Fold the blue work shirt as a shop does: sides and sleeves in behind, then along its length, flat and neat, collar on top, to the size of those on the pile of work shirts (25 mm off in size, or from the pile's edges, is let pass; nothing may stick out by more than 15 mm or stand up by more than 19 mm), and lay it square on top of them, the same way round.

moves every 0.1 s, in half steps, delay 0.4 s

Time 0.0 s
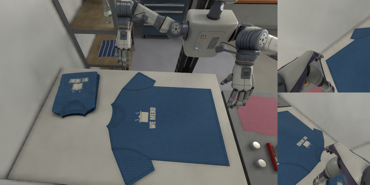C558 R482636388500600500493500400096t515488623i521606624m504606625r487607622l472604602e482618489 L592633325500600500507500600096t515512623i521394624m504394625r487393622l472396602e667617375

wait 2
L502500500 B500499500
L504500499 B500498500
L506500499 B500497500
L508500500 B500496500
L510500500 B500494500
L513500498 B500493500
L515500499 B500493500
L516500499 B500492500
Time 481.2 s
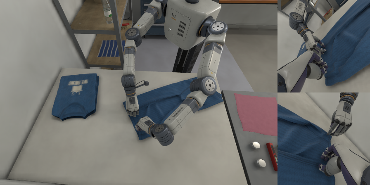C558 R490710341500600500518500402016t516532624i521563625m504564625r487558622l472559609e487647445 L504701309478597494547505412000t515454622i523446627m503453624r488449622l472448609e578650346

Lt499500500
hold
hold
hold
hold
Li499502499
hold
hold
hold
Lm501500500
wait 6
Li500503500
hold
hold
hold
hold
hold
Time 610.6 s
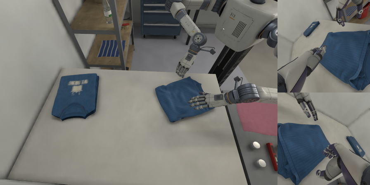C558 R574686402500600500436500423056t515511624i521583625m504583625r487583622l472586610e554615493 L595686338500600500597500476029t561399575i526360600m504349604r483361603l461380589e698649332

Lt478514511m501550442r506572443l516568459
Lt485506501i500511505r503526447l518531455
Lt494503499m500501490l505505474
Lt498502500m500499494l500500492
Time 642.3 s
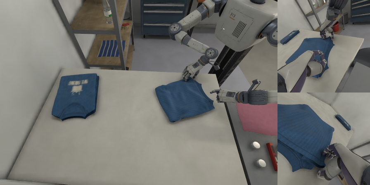C558 R591710408498600499406498466055t515511625i521582626m504582625r487582622l472584609e565663483 L627699358511598518585500447000t533422595i529390621m506460564r490462559l478463555e721640335

R496504499t500504500i500494500m500495500r500495500l500495500
R496504499t500504500i500494500m500495500r500495500l500495500
R496506499t500504500i500494500m500495500r500495500l500495500
R496506499t500505500i500494500m500495500r500495500l500495500
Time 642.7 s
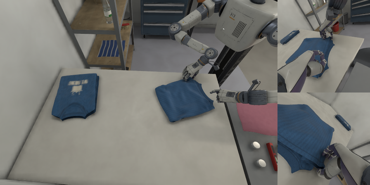C558 R590710408498600499406498466045t515517625i521578626m504577625r487576622l472578609e564663484 L627699358511598518585500447000t533422595i529390621m506460564r490462559l478463555e721640335

Rt500505500i500494500m500494500r500495500l500495500
R498506502t500505500i500493500m500494500r500495500l500495500
R496506501t500505500i500493500m500494500r500494500l500495500
R496506499t500505500i500493500m500494500r500494500l500495500
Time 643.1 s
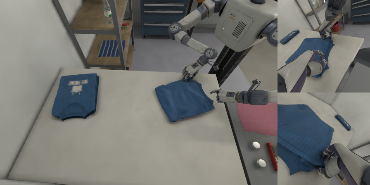C558 R589710408498600499406498466034t515522625i521572626m504570626r487569622l472570609e564663484 L627699358511598518585500447000t533422595i529390621m506460564r490462559l478463555e721640335

R496504499t500505500i500493500m500494500r500494500l500495500
R498506500t500505499i500492499m500494499r500494500l500495500
R496506499t500506499i500492499m500494499r500494500l501495500
Rt500505500i500493500m500494500r500494500l501495500
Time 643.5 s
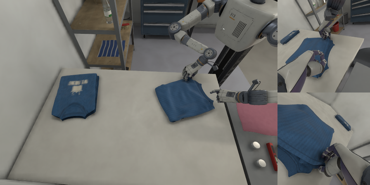C558 R588710407498600499406498466021t515528625i521565626m504563626r487562622l472564609e564662484 L627699358511598518585500447000t533422595i529390621m506460564r490462559l478463555e721640335

R496504501i500494500m500495500r500494500l500495500
Rt500505500i500493499m500494500r500494500l500495500
Rt500507499i500492498m500494499l500495500
R500506500t500505499l500496500
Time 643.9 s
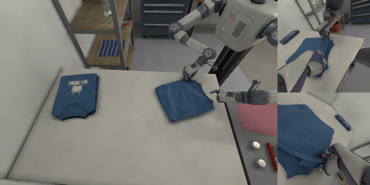C558 R587710407498600499406498466008t515533624i521557626m504556625r487554622l472557609e564662485 L627699358511598518585500447000t533422595i529390621m506460564r490462559l478463555e721640335

Rt501521493i499488496m501494497
Rt503535484i498481491m501490494
Rt505544477i497475488m501487493
hold
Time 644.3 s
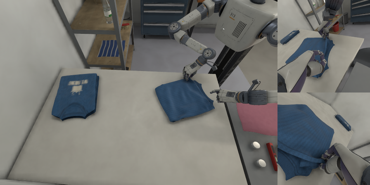C558 R586710407498600499406498466004t515534625i521553626m504552626r487548622l472552609e564662485 L627699358511598518585500447000t533422595i529390621m506460564r490462559l478463555e721640335

Rt505543477
hold
hold
R500498498
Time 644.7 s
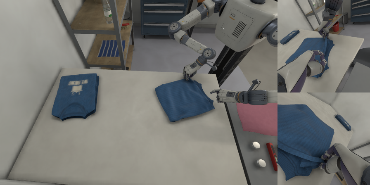C558 R586710407498600499406498466001t516536625i522552626m506551626r487547622l472549609e564662485 L627699358511598518585500447000t533422595i529390621m506460564r490462559l478463555e721640335

R502496498500498500500
R504490499500496502500
R504484499499496504500
R505478497
R505478495500498502500
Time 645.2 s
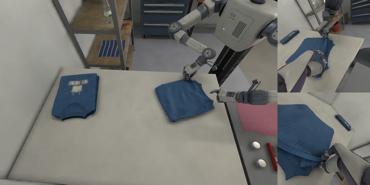C558 R586709407498600499406498466001t517536625i522552626m508551626r487547622l472549609e564662485 L627699358511598518585500447000t533422595i529390621m506460564r490462559l478463555e721640335

R505482495498496502500
R502488498
R500494500
hold
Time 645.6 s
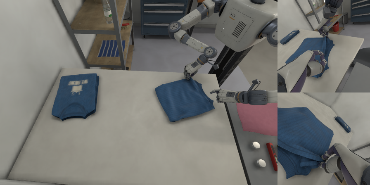C558 R587705406496600499407496464001t517536625i522552626m508551626r487547622l472549609e563660483 L627699358511598518585500447000t533422595i529390621m506460564r490462559l478463555e721640335

hold
hold
hold
R501496496 L502500500
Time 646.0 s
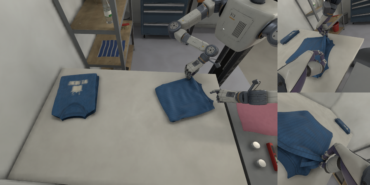C558 R588703406496600498407495462001t517536625i522552626m508551626r487547622l472549609e563660483 L627699358511598518585500447000t533422595i529390621m506460564r490462559l478463555e721640335

R502492492500498502500 L502500498
R502490490 L503500496
R502490488500498502500 L505500497
R503488484500498502500 L505500497
R504486482500498502500 L505500497
R506490479500496502500 L503500495
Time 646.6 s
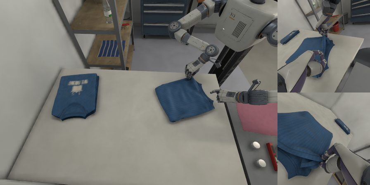C558 R588702405495600498408495462001t517536625i522552626m508551626r487547622l472549609e563659482 L627699358511598518585500447000t533422595i529390621m506460564r490462559l478463555e721640335

R507496477500496502500 L503500495
R507498475e507490477 L503500496
R508500473500498502500 L502500498
R507502475500496502500 L502498498
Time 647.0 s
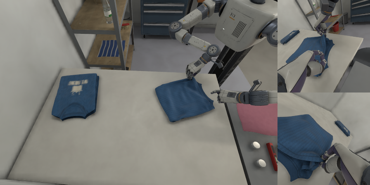C558 R588700402494600497408493460001t517536625i522552626m508551626r487547622l472549609e564658479 L628699357511598518585500447000t533422595i529390621m506460564r490462559l478463555e722639335

R507500477 L502498498
R506500481498498502500 L502500498
R506500483
R505502487500498500500
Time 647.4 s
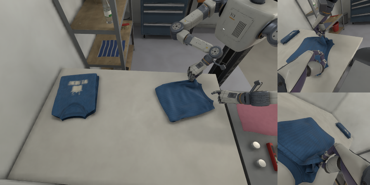C558 R590699397493600497409492459001t517536625i522552626m508551626r487547622l472549609e565656475 L628699356511598518585500447000t533422595i529390621m506460564r490462559l478463555e722638335

R504502489
R504502493
hold
hold
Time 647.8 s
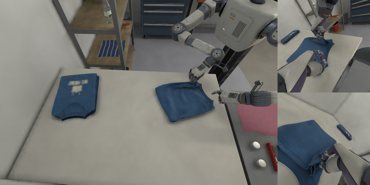C558 R591699392492600496410491457001t517536625i522552626m508551626r487547622l472549609e568656471 L629699356511598518585500447000t533422595i529390621m506460564r490462559l478463555e722638335

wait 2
Lt499508510i497501501
Lt497530525i493502502m500499503r500500501
Lt490567530i491503502m501499505r500500502l501499501
Lt487575518i492504502m501497508r500499505l501499503
Lt486558503i493503501m500498507
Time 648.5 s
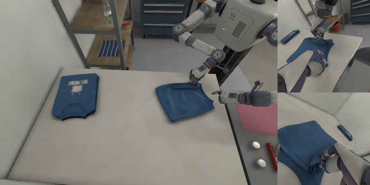C558 R592700390492600496411491456001t517536625i522552626m508551626r487547622l472549609e568657470 L629699356511598518585500447000t533422595i529390621m506460564r490462559l478463555e722638335

Lt491530496m500498505l500499504
hold
Lr500499501l500499501
L500500502500502502500t500490501i500506502r500499502l500499500
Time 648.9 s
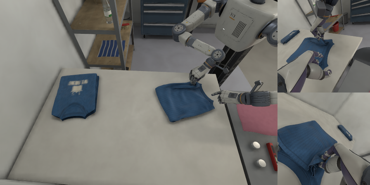C558 R592700390492600496411491456001t517536625i522552626m508551626r487547622l472549609e568657470 L629699356511598518585500447041t524482627i519393623m506459570r490462561l479462556e723638335

R498500502498498500500 L496500507497504505500t500489501i500511502
R497500505496498497500 L495498515494504507500t500486500i500512501
R496498507496496497500 L494498519494506511500t500489500i500511500
R496498507496496497500 L494500521493508513500t500488500i500510499
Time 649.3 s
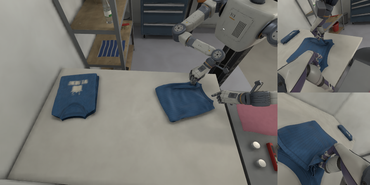C558 R592700390492600496411491456001t517536625i522552626m508551626r487547622l472549609e568657470 L629699356511598518585500447071t515512623i515394624m506457574r490461564l478461559e722638335

R494500509495496497500 L493500525491508514500t500486500i500511500
R496500509495496495500 L490500529491508516500t500494500i500512500
R494500511495494495500 L489498534490510520500t500497500i500505500
R493500513493492493500 L488498538487512522500t500498500i500505500
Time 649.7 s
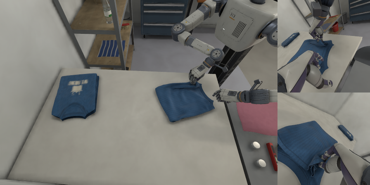C558 R591700392494600494411492454001t517536625i522552626m508551626r487547622l472549609e566657473 L627699359505599513582504443045t516494624i515410626m506457574r490460566l478461559e723637335

R491500514491492492500 L486500540487514524500
R491500514491494492500 L485502544487514526500t500501500i500501500
R491500514491492492500 L485502546484516527500t500493499i501508499m500500499r500500499
R493500515491492492500e486496540 L485500546484516529500t499500500i500501500m499500500r499500500
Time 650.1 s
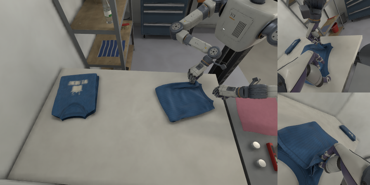C558 R590700393497600491413493452001t517536625i522552626m508551626r487547622l472549609e565657477 L625699364494600507578509438031t516485624i515422625m506457574r490460566l478461559e724636336

R491500516491492492500 L485500546484514527500t500493499i500507499m500500499r500500499
R491498516491492492500 L487500544486514528500t500501500i499497500m500500501r500500501
R491498514493494494500 L488500540487514526500
R493500513493494494500 L486500538487514522500
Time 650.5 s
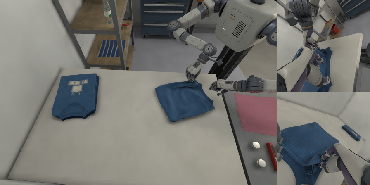C558 R589699396503599484415495447001t517536625i522552626m508551626r487547622l472549609e562659486 L621699373476597498569515429026t516483624i516426625m506457574r490460566l478461559e725637336

R494500511493494494500 L489500534490512520500
R494500509495494495500 L490502529490510518500m500500499
R494500509495496495500 L491502525491508516500
R496500507495496495500 L493502523493506513500
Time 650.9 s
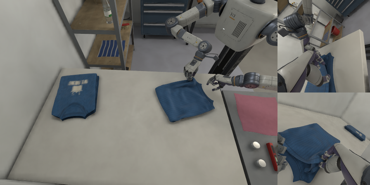C558 R587699399510597478418495443001t517536625i522552626m508551626r487547622l472549609e559659497 L617698383454588490555520419024t515481624i515426625m506457575r490460566l478461559e723641336

R497500505496496497500 L494500519494506511500
R497500505 L495500515494506509500
R497500504498498498500
hold
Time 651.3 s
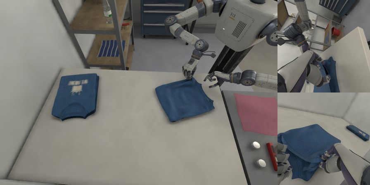C558 R586699401514596475420496440001t517536625i522552626m508551626r487547622l472549609e558659501 L615698389443581488547520414025t515481624i515425625m506457574r490460566l478461559e723645337

R500500500500500500500 L500500500
hold
hold
hold
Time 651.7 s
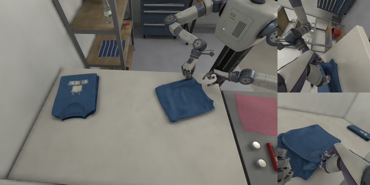C558 R586699402517595473421496438001t517536625i522552626m508551626r487547622l472549609e558659504 L613698392438577487543520412025t515481624i515425625m506457574r490460566l478461559e722648337

L500502502
L497504505
L496504509500500502500
L496504509
L496504509
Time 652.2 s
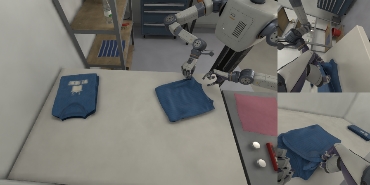C558 R586699402516595473421496438001t517536625i522552626m508551626r487547622l472549609e558659504 L613698392438577487543520412025t515481624i515425625m506457574r490460566l478461559e722648337

L496504509
L496504509
L494504509
L494506509500502502500
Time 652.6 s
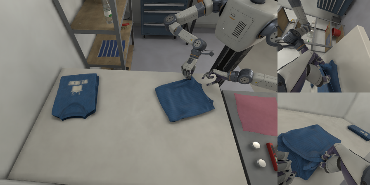C558 R586699402516595473421496438001t517536625i522552626m508551626r487547622l472549609e558659504 L613699394437577487543520412025t515481624i515425625m506457574r490460566l478461559e721650338

L494506509
L496506509
L496506509
L494504509
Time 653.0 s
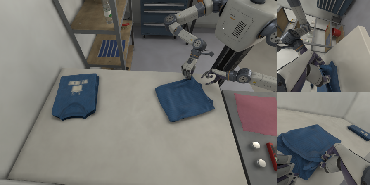C558 R586699402516595473421496438001t517536625i522552626m508551626r487547622l472549609e558659504 L612700395437577487543520412025t515481624i515425625m506457574r490460566l478461559e720654338

L493504507
L493506507500502502500
L493506507
L493506507
